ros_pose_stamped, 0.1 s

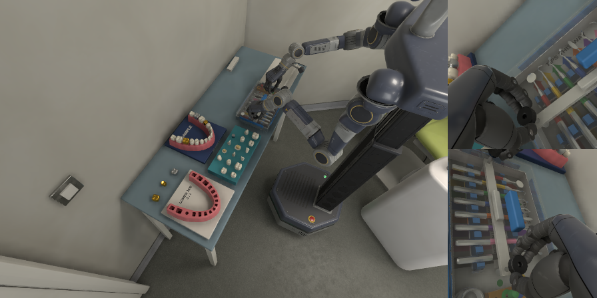R 466 -157 74, -1 0 -100, 61 79 0, 18, tips 14 31 123, 24 65 125, 6 64 124, -10 40 62, -21 39 55. L 471 69 74, -1 0 -100, -99 12 1, 19, tips 16 -30 124, 24 -65 125, 6 -64 125, -10 -40 60, -21 -39 55. Base. Camera 254 869 1025, 24 -48 -84, -89 -45 0
right_pose: {position: {x: 0.4664, y: -0.1568, z: 0.0736}, orientation: {x: -0.321, y: -0.947, z: 0.002, w: 0.002}}
right_gripper: {position: 0.0179}
right_thumb: {thumb_x: 0.0136, thumb_y: 0.0315, thumb_z: 0.1231}
right_index: {index_x: 0.0244, index_y: 0.0648, index_z: 0.1252}
right_middle: {middle_x: 0.0059, middle_y: 0.0639, middle_z: 0.1243}
right_ring: {ring_x: -0.0095, ring_y: 0.0404, ring_z: 0.0617}
right_little: {little_x: -0.0205, little_y: 0.0394, little_z: 0.0554}
left_pose: {position: {x: 0.4707, y: 0.0691, z: 0.0743}, orientation: {x: 0.662, y: -0.750, z: -0.003, w: 0.003}}
left_gripper: {position: 0.0193}
left_thumb: {thumb_x: 0.0158, thumb_y: -0.0304, thumb_z: 0.1240}
left_index: {index_x: 0.0237, index_y: -0.0649, index_z: 0.1254}
left_middle: {middle_x: 0.0063, middle_y: -0.0645, middle_z: 0.1251}
left_ring: {ring_x: -0.0097, ring_y: -0.0398, ring_z: 0.0600}
left_little: {little_x: -0.0210, little_y: -0.0393, little_z: 0.0545}
base: {forward: 0.0000, left: 0.0000, turn_left: 0.000}

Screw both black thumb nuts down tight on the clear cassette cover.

right_pose: {position: {x: 0.4665, y: -0.1563, z: 0.0740}, orientation: {x: -0.499, y: -0.866, z: 0.000, w: -0.001}}
right_gripper: {position: 0.0029}
right_thumb: {thumb_x: 0.0171, thumb_y: 0.0439, thumb_z: 0.1192}
right_index: {index_x: 0.0229, index_y: 0.0549, index_z: 0.1225}
right_middle: {middle_x: 0.0055, middle_y: 0.0569, middle_z: 0.1216}
right_ring: {ring_x: -0.0095, ring_y: 0.0404, ring_z: 0.0587}
right_little: {little_x: -0.0205, little_y: 0.0394, little_z: 0.0534}
left_pose: {position: {x: 0.4706, y: 0.0687, z: 0.0739}, orientation: {x: 0.503, y: -0.864, z: -0.004, w: 0.002}}
left_gripper: {position: 0.0040}
left_thumb: {thumb_x: 0.0158, thumb_y: -0.0454, thumb_z: 0.1200}
left_index: {index_x: 0.0227, index_y: -0.0562, index_z: 0.1235}
left_middle: {middle_x: 0.0063, middle_y: -0.0575, middle_z: 0.1231}
left_ring: {ring_x: -0.0097, ring_y: -0.0408, ring_z: 0.0570}
left_little: {little_x: -0.0210, little_y: -0.0403, little_z: 0.0525}
base: {forward: -0.0001, left: -0.0001, turn_left: 0.000}
